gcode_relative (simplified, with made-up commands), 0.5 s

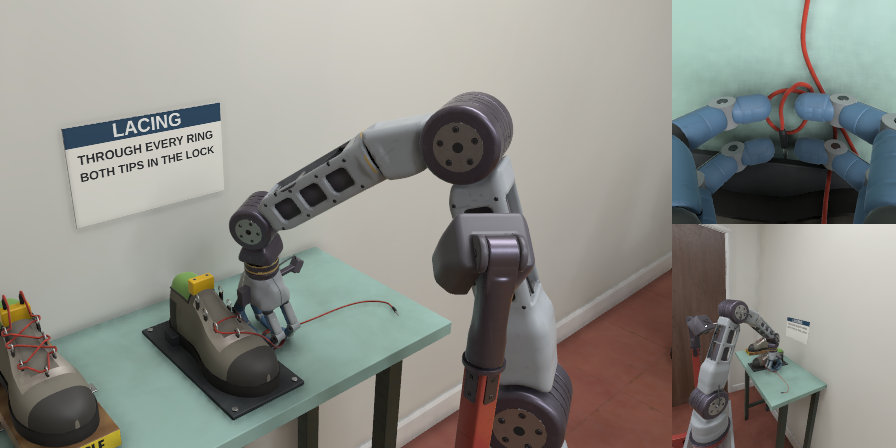R 730 228 1, 10 -9 -99, -97 -24 -7, 15, tips 18 -16 131, 18 15 131, -18 15 130, -18 -15 131. Base. Camera -189 696 697, 76 -51 -41, -55 -84 2

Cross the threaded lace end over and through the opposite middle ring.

G91 G1 X0.0 Y0.0 Z0.0 A0.0 B0.0 C0.0 S1.1
M100 (thumb) 0.0 7.5 -0.6
M100 (index) 0.0 -8.1 -0.3
M100 (middle) 0.0 -7.6 -0.4
M100 (ring) 0.0 8.1 0.2
